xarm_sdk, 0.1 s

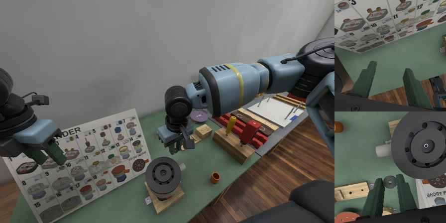R 422 -129 189, 1 -1 -100, -27 96 -2, 21. L 422 222 279, -1 0 -100, -32 -95 0, 44. Base. Head -16 36. Camera 168 -24 565, 77 -22 -59, -28 -96 0
right.set_servo_cartesian([422.0, -128.5, 188.6, -179.1, 0.2, -164.4])
right.set_gripper_position(161)
left.set_servo_cartesian([421.6, 221.7, 278.6, 180.0, 0.6, -18.9])
left.set_gripper_position(342)
base.move(0.0, 0.0, 0.0)
head.move(-16.0, 36.5)

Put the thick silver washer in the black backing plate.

right.set_servo_cartesian([388.9, -90.0, 197.9, -179.1, 0.2, -164.4])
right.set_gripper_position(1)
left.set_servo_cartesian([421.6, 221.9, 278.6, 180.0, 0.5, -18.9])
base.move(0.0, 0.1, 0.0)
